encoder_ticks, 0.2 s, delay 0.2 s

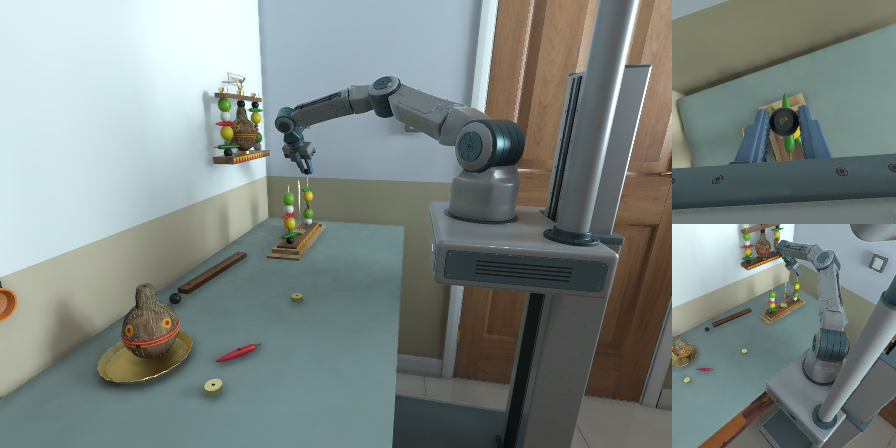R joints 51 68 55 58 -87 83 -74, 619 -446 250, -14 -56 -82, -97 25 0, 27. Torso joints 591. Base. Camera 229 862 434, 20 -94 -28, -98 -21 1
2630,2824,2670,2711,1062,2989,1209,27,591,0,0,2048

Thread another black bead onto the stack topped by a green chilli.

2628,2830,2664,2715,1061,2982,1216,18,591,0,0,2048
